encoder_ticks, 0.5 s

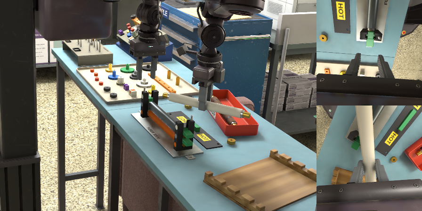R joints 90 41 -109 113 -72 -8 33, 403 -151 151, 1 0 -100, 79 62 0, 25. L joints 94 44 -118 122 -67 -11 74, 357 165 137, 0 0 -100, -100 1 0, 38. Torso joints 928. Base. Camera -332 -1357 706, 41 83 -37, 91 -41 6
3077,2514,805,3337,1226,1961,2426,25,3116,2554,707,3435,1287,1927,2894,38,928,0,0,2048

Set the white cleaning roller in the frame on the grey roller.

3060,2268,809,3300,1230,1958,2981,17,3106,2550,702,3426,1296,1918,2888,38,935,0,0,2048
